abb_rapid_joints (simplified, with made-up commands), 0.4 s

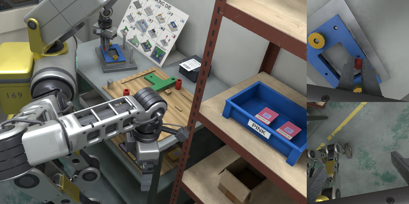R joints 25 120 -10 125 122 -89 25, 275 -375 316, 0 0 -100, 0 -100 0, 110. L joints 53 109 -83 99 97 -61 -137, 235 581 83, 0 1 -100, -81 59 0, 12. Torso joints 387. Base. Camera 153 -895 985, 19 74 -65, 98 -16 10
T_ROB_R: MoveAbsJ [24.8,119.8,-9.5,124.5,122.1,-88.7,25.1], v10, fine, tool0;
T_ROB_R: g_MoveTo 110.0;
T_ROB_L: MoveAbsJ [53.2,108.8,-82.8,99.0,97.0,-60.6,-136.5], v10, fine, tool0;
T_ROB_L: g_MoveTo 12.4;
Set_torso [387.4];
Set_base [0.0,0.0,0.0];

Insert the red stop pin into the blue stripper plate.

T_ROB_L: MoveAbsJ [52.6,107.7,-84.2,98.3,96.6,-58.5,-136.2], v40, fine, tool0;
T_ROB_L: g_MoveTo 0.3;
